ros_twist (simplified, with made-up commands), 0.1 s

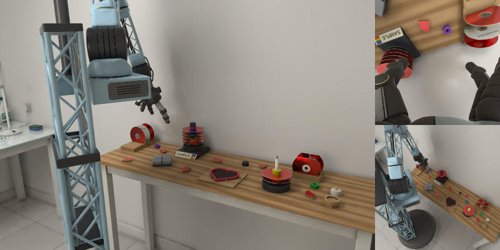R 404 441 1013, 36 22 -91, -21 97 15, 131, tips 0 -79 176, 30 125 157, 0 75 178, -30 124 157. Camera -195 -1181 1403, 42 87 -25, 90 -44 -3

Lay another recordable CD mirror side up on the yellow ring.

twist: {linear: {x: -0.118, y: 0.207, z: -0.033}, angular: {x: -0.24, y: -0.13, z: 0.69}}
gripper: {position: 0.131}
thumb: {thumb_x: 0.000, thumb_y: 0.000, thumb_z: 0.000}
index: {index_x: 0.000, index_y: 0.000, index_z: 0.000}
middle: {middle_x: 0.000, middle_y: 0.000, middle_z: 0.000}
ring: {ring_x: 0.000, ring_y: 0.000, ring_z: 0.000}
